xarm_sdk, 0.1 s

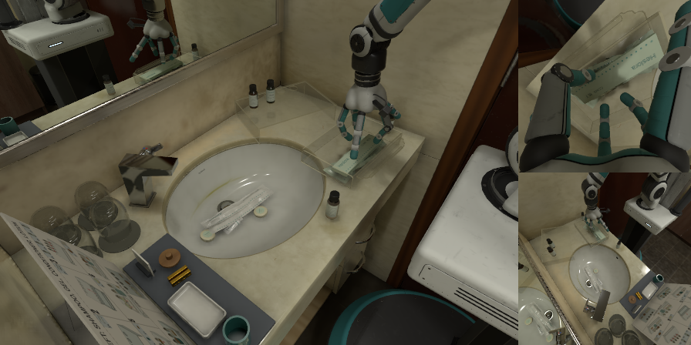R 415 -149 884, -14 0 -99, 99 -5 -13, 56, tips 0 -36 146, 113 -37 129, 21 29 147, -21 29 146, -113 -37 129. Base. Camera 149 565 1416, 50 -54 -68, -76 -65 -4
arm.set_servo_cartesian([415.2, -148.9, 884.1, -172.2, 0.4, 87.4])
arm.set_gripper_position(299)
arm.move_thumb(0.0, -35.9, 146.2)
arm.move_index(112.8, -36.8, 129.2)
arm.move_middle(20.8, 29.1, 146.6)
arm.move_ring(-21.1, 29.0, 146.2)
arm.move_little(-112.8, -36.6, 129.0)
base.move(0.0, 0.0, 0.0)

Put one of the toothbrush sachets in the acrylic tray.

arm.set_servo_cartesian([415.0, -148.9, 891.5, -172.1, 0.3, 87.3])
arm.set_gripper_position(300)
arm.move_thumb(0.0, -36.7, 146.5)
arm.move_index(113.1, -36.8, 129.4)
arm.move_middle(20.7, 29.3, 146.6)
arm.move_ring(-21.0, 29.2, 146.1)
arm.move_little(-113.3, -36.6, 129.0)
base.move(-0.2, 0.2, 0.0)
